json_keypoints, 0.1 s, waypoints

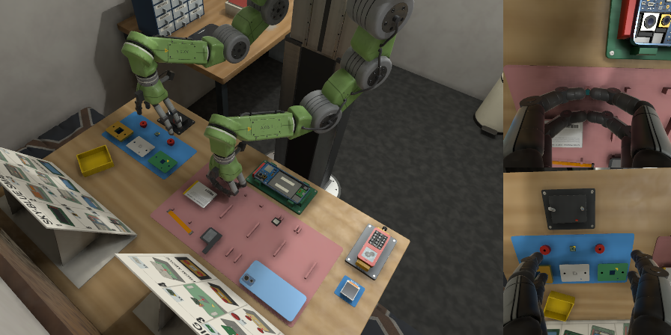R 425 -285 106, 0 0 -100, 0 100 0, 126, tips 18 -74 147, 18 74 147, -18 74 147, -18 -74 147. L 450 18 9, 0 0 -100, 0 100 0, 4, tips 19 10 131, 18 -10 131, -18 -7 130, -18 7 130. Base. Camera 894 444 889, -50 -37 -79, -61 79 1
{"right": {"points": [425.5, -285.0, 226.1, 425.2, -358.0, 106.0, 425.2, -211.9, 106.1], "thumb": [18.4, -73.8, 146.7], "index": [18.4, 73.7, 146.7], "middle": [-18.4, 73.7, 146.7], "ring": [-18.4, -73.7, 146.7]}, "left": {"points": [449.6, 17.5, 129.1, 449.7, 30.0, 9.1, 449.7, 5.5, 9.1], "thumb": [18.7, 10.5, 130.5], "index": [18.4, -10.0, 130.5], "middle": [-18.4, -6.9, 130.1], "ring": [-18.4, 7.0, 130.0]}, "base": [0.0, 0.0, 0.000]}

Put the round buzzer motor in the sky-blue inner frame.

{"right": {"points": [425.2, -284.8, 226.3, 425.1, -357.9, 106.4, 425.2, -211.8, 106.3], "index": [18.4, 73.6, 146.7], "middle": [-18.4, 73.6, 146.7]}, "left": {"points": [449.8, 17.8, 133.9, 449.8, 28.1, 13.9, 449.8, 8.1, 13.9], "thumb": [18.7, 9.1, 129.5], "index": [18.4, -6.8, 129.1], "middle": [-18.4, -6.6, 129.9], "ring": [-18.4, 6.7, 129.8]}, "base": [0.3, 0.0, 0.001]}
